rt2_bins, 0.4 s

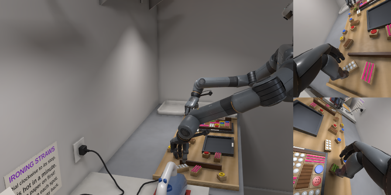R 597 -255 87, 0 0 -100, 39 92 0, 43, tips 17 17 124, 26 76 125, 6 76 125, -13 41 67. L 545 322 84, 0 0 -100, -62 78 0, 38, tips 17 -20 124, 26 -75 125, 6 -74 124, -13 -40 67. Base. Camera 280 1515 709, 33 -91 -26, -94 -33 -3

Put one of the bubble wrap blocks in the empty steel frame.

0 128 128 128 128 128 128 142 128 128 128 128 128 128 128 128 128 128 128 128 132 128 125 128 128 128 152 128 128 128 128 128 128 128 128 128 128 128 128 128 128 128
